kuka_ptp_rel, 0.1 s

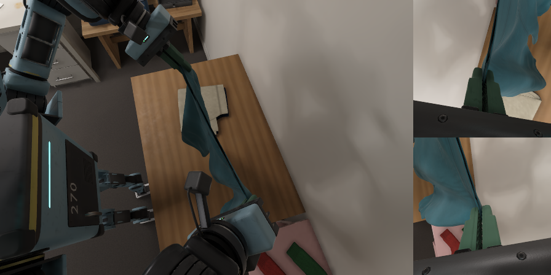R joints 114 36 -55 86 81 -99 -53, 541 -205 1397, 58 26 -77, 78 11 62, 4. L joints 137 41 -91 97 103 -70 -33, 499 129 1388, 57 -39 -72, -80 -6 -60, 3. Torso joints 511. Base. Camera 460 -191 1763, 10 33 -94, 96 -28 0

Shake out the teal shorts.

R: PTP_REL {A1 -0.36, A2 0.41, A3 0.38, A4 0.39, A5 0.40, A6 0.16, A7 0.41}
R: GRIP(5.1)
L: PTP_REL {A1 0.60, A2 -0.39, A3 -0.14, A4 -0.25, A5 -0.54, A6 -0.80, A7 0.55}
L: GRIP(0.0)
